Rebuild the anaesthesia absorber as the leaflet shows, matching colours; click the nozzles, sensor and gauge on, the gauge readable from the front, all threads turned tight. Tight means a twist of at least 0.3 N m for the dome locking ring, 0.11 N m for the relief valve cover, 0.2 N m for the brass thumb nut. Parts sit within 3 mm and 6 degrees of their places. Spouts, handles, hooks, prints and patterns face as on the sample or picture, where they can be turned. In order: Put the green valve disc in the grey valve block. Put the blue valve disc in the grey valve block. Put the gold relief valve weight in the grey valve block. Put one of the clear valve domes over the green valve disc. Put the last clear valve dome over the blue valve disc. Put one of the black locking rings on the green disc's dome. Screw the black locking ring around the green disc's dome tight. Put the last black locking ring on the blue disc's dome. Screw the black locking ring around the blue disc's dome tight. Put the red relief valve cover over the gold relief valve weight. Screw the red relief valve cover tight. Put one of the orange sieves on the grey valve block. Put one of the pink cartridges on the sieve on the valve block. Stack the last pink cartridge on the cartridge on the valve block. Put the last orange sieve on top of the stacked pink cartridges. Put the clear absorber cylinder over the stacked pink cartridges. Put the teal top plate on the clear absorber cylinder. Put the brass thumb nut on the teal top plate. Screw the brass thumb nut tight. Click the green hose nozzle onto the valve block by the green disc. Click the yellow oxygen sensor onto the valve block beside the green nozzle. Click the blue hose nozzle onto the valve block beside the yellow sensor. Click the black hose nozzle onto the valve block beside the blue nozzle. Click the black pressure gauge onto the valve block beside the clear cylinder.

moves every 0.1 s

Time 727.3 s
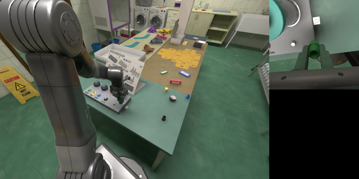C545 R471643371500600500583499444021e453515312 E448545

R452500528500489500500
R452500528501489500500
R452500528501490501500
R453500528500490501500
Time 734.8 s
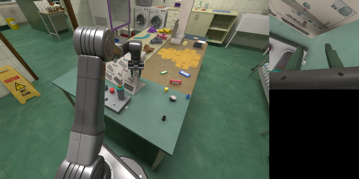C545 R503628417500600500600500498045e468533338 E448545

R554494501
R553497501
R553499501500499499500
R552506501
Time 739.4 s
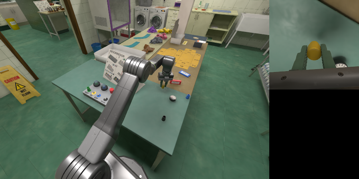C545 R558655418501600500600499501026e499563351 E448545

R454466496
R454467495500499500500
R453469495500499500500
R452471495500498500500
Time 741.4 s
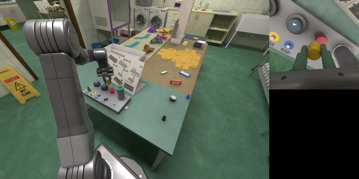C545 R447636409500600500599500511026e441527331 E448545

R446510494500499500500
R448514494500499500500
R454520495500498501500
R461525496
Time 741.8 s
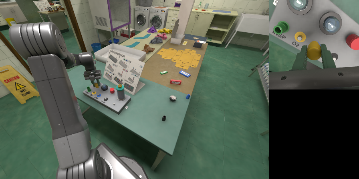C545 R424642407501600500599499513026e430530332 E448545

R473523496
R483517497
R493509497
hold
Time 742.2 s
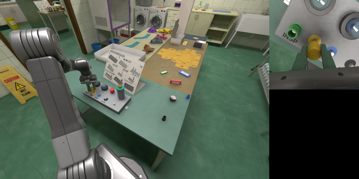C545 R414651406500600500599500514026e425533335 E448545

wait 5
R501499499
hold
R501499498
hold
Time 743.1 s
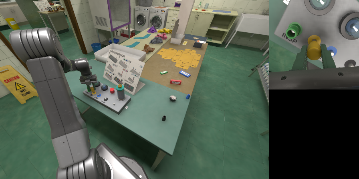C545 R414651406500600500599500514026e425533335 E448545

hold
R500502499
R500505499
R501506499
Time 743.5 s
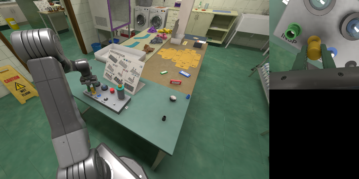C545 R414653406500600500599500514026e425534335 E448545

R501505499
R500503499
hold
hold
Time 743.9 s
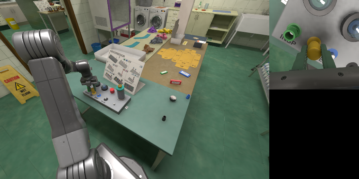C545 R414654406500600500599500514026e425535336 E448545

hold
R500503498
R500507498
R500510499
R500510499
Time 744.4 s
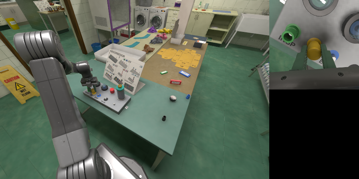C545 R414657406500600500599500514026e424536337 E448545

R501510499
R501514499
R501515499
hold
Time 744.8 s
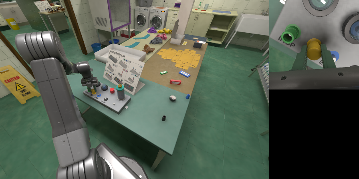C544 R414657407499600501599501514026e424536339 E448545

R500515498499500499500
hold
R500513498
R501506498
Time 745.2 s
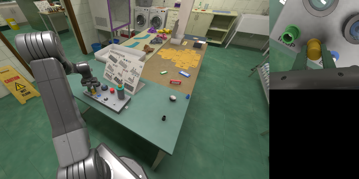C544 R413657407500600501599500514026e423536339 E448545

R501499498
R501497498
hold
hold
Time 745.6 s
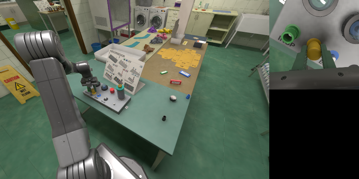C545 R414656406500600500599500514026e424536337 E448545

hold
R500495498
R500492498
hold
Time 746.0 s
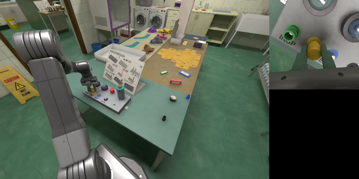C545 R414655406500600500599500514026e424535336 E448545

R500497499
hold
hold
R500504499
R500508499
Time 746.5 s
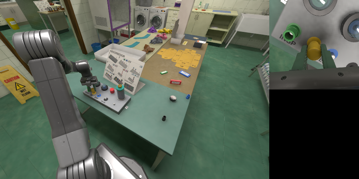C545 R414655406500600500599500514026e424535337 E448545

R500510499
R500509499
R501511498
R501515498
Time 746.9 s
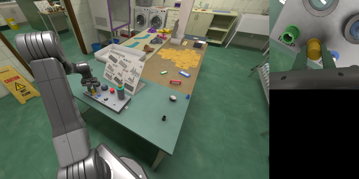C544 R414657406500600500599500514026e424537339 E448545

R501516498
hold
hold
R500506498
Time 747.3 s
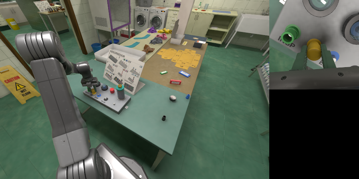C544 R414657407500600501599500514026e424537339 E448545

R500499498
R501497498
hold
hold
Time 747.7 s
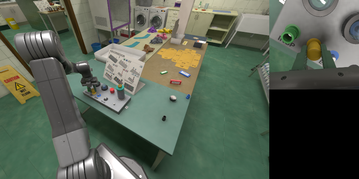C545 R414657406500600500599500514026e424536337 E448545

hold
R500495498
R500492498
R500493499
R500497499
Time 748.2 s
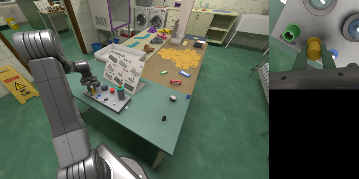C545 R414655406500600500599500514026e424535336 E448545

hold
hold
R500503499
R500507499
R500510499
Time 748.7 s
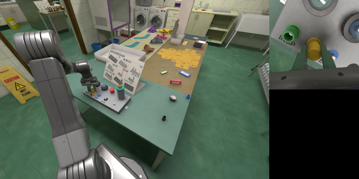C545 R414656406500600500599500514026e424536337 E448545

R500510499
R501511498
R501514498
R501515498
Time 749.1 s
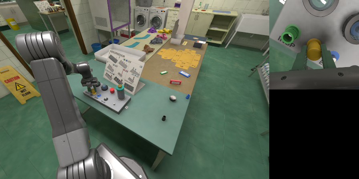C544 R414657407500600500599500514026e423537339 E448545

hold
hold
R500507498
R500499498
R500498498
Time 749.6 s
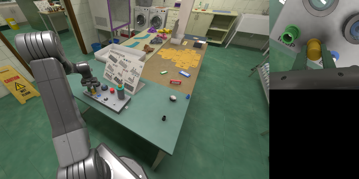C545 R414657406500600500599500514026e424536338 E448545

hold
hold
hold
R501495499
R501491499
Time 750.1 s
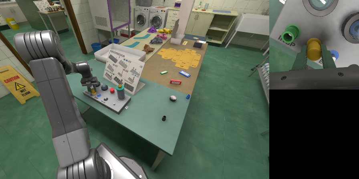C545 R414656406500600500599500514026e424536337 E448545

hold
R500497499
hold
hold
R500503499
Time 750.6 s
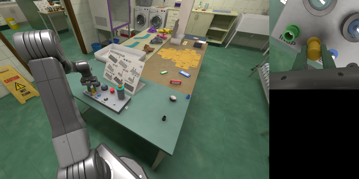C545 R414655406500600500599500514026e424535337 E448545

R500507499
R500509498
R500509498
R500511498
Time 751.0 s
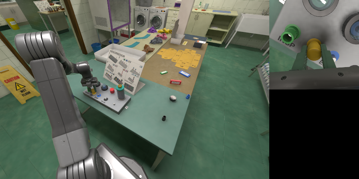C544 R414657406500600500599500514026e424536338 E448545

R500514499
R500515499
hold
hold
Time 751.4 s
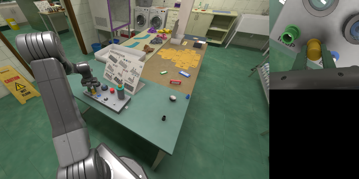C544 R414657407500600500599500514026e423537339 E448545

R500507498
R500500498
R500499498
hold
hold
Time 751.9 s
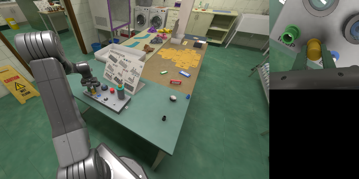C545 R414657406500600500599500514026e424536338 E448545

hold
R501499498500500500511
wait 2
R500499499
hold
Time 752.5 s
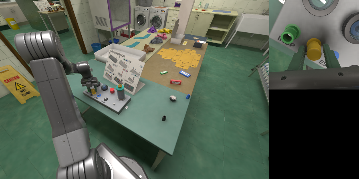C545 R414657406500600500599500514037e424536338 E448545

hold
R500498499
R500492499
R500486499
R500482499
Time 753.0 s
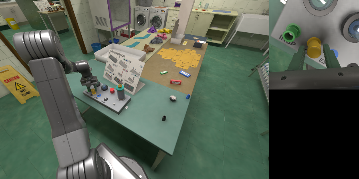C545 R414654406500600499599500514037e424535336 E448545

R500483499
R500489499
hold
hold
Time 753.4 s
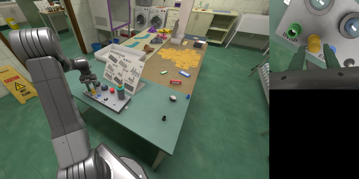C545 R414650406500600500599500514037e425533335 E448545

hold
R501499498501500500463
hold
hold
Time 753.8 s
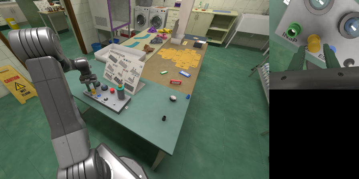C545 R414650406500600500599500514027e425533334 E448545

hold
hold
hold
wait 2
R500503499
